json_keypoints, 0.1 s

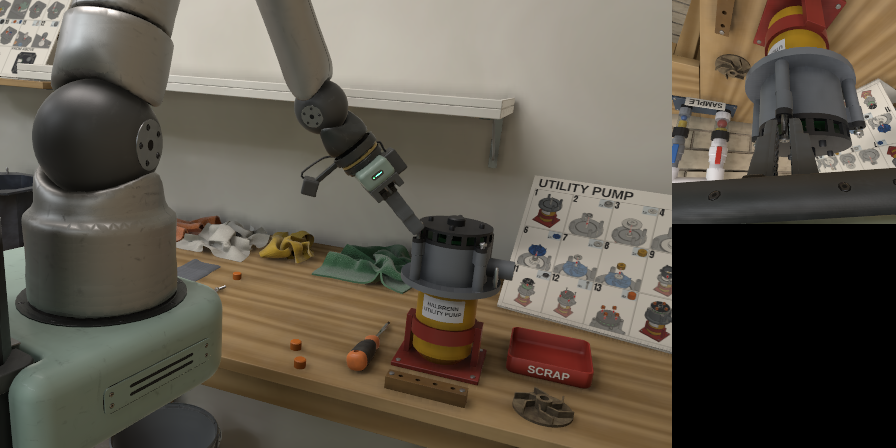R 464 -164 238, 38 -55 -74, 80 60 -4, 10. Base. Camera -325 -480 448, 84 48 -25, 51 -86 7
{"arm": {"points": [417.7, -97.9, 327.1, 451.9, -173.0, 238.7, 475.5, -155.1, 237.6]}, "base": [0.0, 0.0, 0.000]}

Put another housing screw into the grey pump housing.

{"arm": {"points": [417.6, -97.9, 318.1, 455.7, -170.1, 229.5, 471.7, -158.0, 228.8]}, "base": [0.0, 0.1, 0.000]}
